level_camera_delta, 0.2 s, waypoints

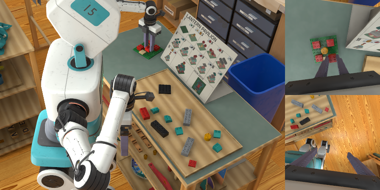R -33 1083 875, 0 100 0, 2 0 -100, 128. L 75 1347 1743, 1 100 0, 72 -1 -69, 30. Base. Camera 2146, 2 70 71, 100 -3 0

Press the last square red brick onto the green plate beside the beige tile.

L500515500500500500470 B500500500
